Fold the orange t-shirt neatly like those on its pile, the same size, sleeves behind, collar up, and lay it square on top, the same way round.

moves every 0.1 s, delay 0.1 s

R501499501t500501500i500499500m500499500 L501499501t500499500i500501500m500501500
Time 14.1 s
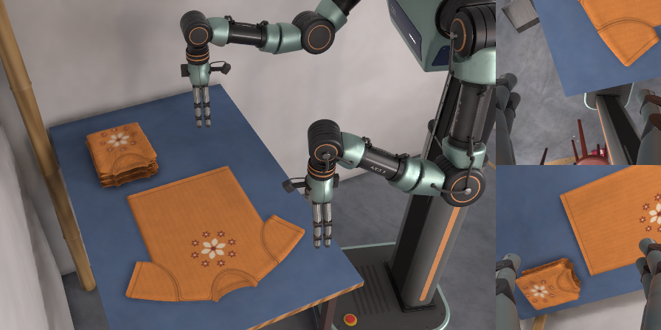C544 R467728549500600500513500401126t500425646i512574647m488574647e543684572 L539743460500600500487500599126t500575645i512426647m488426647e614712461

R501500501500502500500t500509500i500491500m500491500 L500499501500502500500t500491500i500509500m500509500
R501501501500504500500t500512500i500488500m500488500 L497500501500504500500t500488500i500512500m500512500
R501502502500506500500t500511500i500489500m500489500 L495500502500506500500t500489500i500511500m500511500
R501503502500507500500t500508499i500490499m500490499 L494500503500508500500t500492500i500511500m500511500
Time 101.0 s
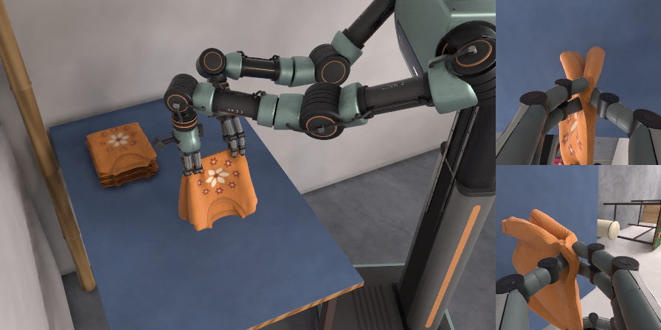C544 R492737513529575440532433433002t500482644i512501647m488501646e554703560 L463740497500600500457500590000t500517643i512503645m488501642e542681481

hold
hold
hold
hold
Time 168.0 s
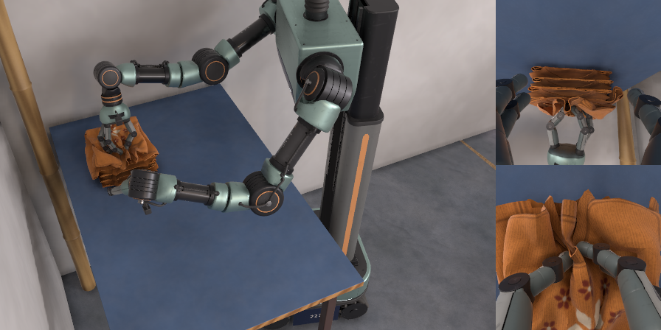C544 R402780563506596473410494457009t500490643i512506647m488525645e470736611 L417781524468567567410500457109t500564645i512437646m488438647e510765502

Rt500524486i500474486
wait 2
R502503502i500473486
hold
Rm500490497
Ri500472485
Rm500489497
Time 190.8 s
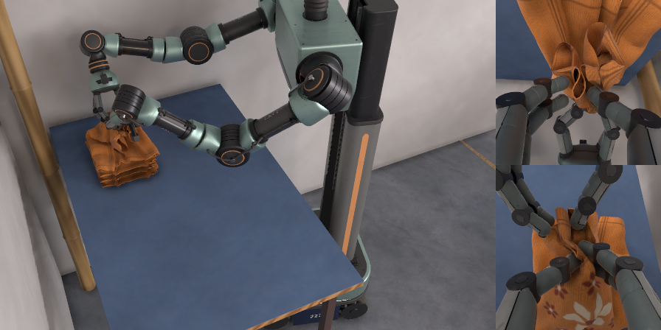C544 R399759574527577442409500458000t500495643i512507649m488516644e459727627 L408757564474578557409501458019t500519646i512482647m488482647e490755538

hold
Lt500496500i500505500m500505500
Lt500495500i500506500
Lt500495500i500506500m500505500
Lt500495500i500506500m500506500
Lt500495500i500506500m500505500
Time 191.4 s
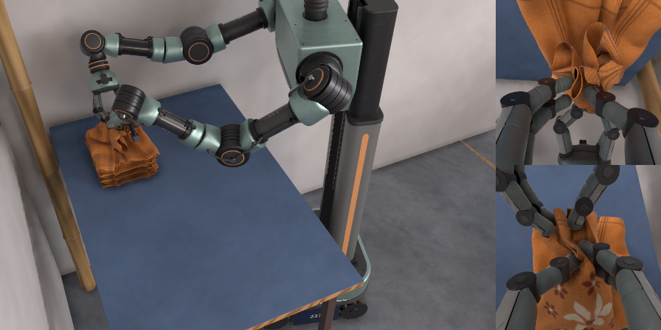C544 R399759574527577442409500458000t500495643i512507649m488516644e459727627 L408757564474578557409501458010t500514646i512487647m488487647e490755538

Lt500495500i500506500m500506500
Lt500495500i500506500m500506500
Lt500495500i500506500m500506500
Lt500494499i500507499m500506499
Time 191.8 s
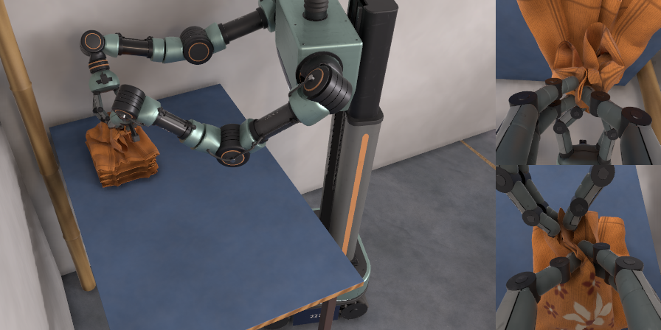C544 R399759574527577442409500458000t500495643i512507649m488516644e459727627 L408757564474578557409501458000t500509646i512493648m488493647e490755538

Lt500493499m500507499
Lt500493497i500507497m500506498
Lt500481490i500516492m500515493
Lt500471482i500525486m500523487
Lt500468479i500527484m500526485
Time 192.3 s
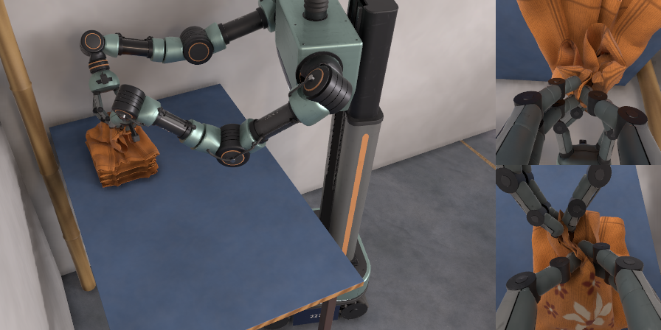C544 R399759574527577442409500458000t500495643i512507649m488516644e459727627 L408757564474578557409501458000t500507646i512495648m488495647e490755538

hold
Lt500470480m500524486
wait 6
Rt500520488i500473485m500490496
Rt500504496i500491492m500497499
Rt500485502i500511497m500506502
Rt500479503i500518498m500509503
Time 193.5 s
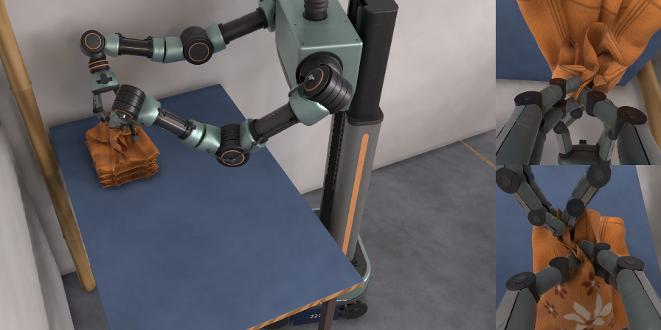C544 R399759574527577442409500458004t500492642i512509647m488517644e459727627 L408757564474578557409501458000t500506646i512496647m488497647e490755538

Rt500477503i500520499m500510503
Rt500487501i500513500m500506501
Rt500496500i500505500m500502500
Rt500501500i500500501
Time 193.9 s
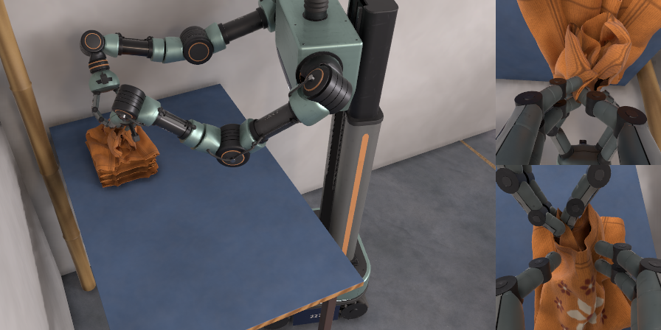C544 R399759574527577442409500458037t500472645i512527647m488526647e459727627 L408757564474578557409501458000t500506646i512496647m488497647e490755538

Ri500499500
Ri500499500
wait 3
R501496502t500497500i500503500m500502500
R500493503t500489500i500511500m500511500
R500489505t500488500i500512500m500512500
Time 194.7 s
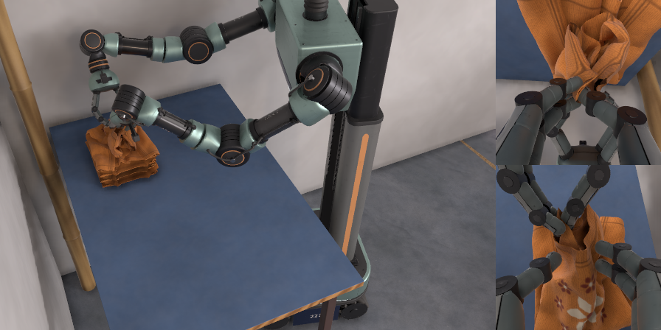C544 R398758574527577442409500458047t500467645i512531647m488531647e459726628 L408757564474578557409501458000t500506646i512496647m488497647e490755538

R500488506
R500486506
R500486505
R499485505
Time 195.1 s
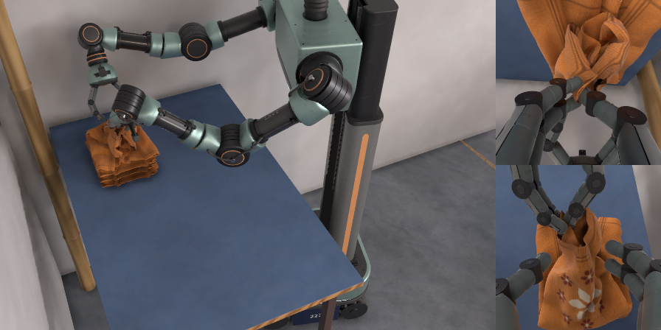C544 R397753576527577442409500458059t500461645i512537647m488538647e458724629 L408757564474578557409501458000t500505646i512497647m488497647e490755538

R500487505501500501500
R500488504
R501490502
hold
